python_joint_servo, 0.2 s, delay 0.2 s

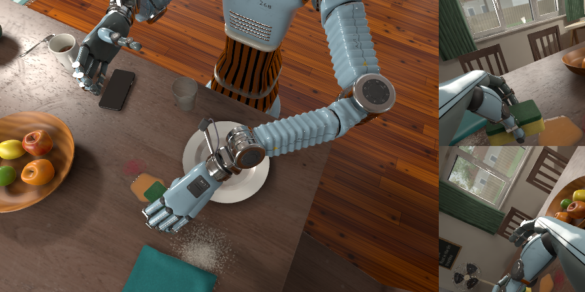R joints 17 37 14 138 44 -45 110, 557 -169 247, 32 93 16, 94 -30 -14, 108, tips 16 23 126, 25 155 127, 7 155 127, -11 156 122, -28 156 103. L joints 79 55 -63 86 57 -32 57, 745 45 80, 2 -41 -91, -97 23 -12, 49, tips 16 -56 128, 25 -121 128, 6 -122 127, -11 -122 122, -28 -129 106. Torso joints 228. Camera 806 192 699, -37 -13 -92, -44 89 5
right.servo_j([0.290, 0.650, 0.244, 2.407, 0.764, -0.791, 1.917])
right.gripper.move(0.108)
right.move_thumb(0.016, 0.023, 0.126)
right.move_index(0.025, 0.155, 0.127)
right.move_middle(0.007, 0.155, 0.127)
right.move_ring(-0.011, 0.156, 0.122)
right.move_little(-0.028, 0.156, 0.103)
left.servo_j([1.385, 0.958, -1.096, 1.497, 0.987, -0.567, 0.997])
left.gripper.move(0.049)
left.move_thumb(0.016, -0.056, 0.128)
left.move_index(0.025, -0.121, 0.128)
left.move_middle(0.006, -0.122, 0.127)
left.move_ring(-0.011, -0.122, 0.122)
left.move_little(-0.028, -0.129, 0.106)
torso.move(0.228)

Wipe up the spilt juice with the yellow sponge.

left.servo_j([1.363, 0.794, -1.090, 1.416, 0.851, -0.566, 1.049])
left.gripper.move(0.048)
left.move_thumb(0.017, -0.056, 0.128)
left.move_index(0.024, -0.119, 0.128)
left.move_middle(0.006, -0.121, 0.128)
left.move_ring(-0.011, -0.121, 0.122)
left.move_little(-0.027, -0.130, 0.106)
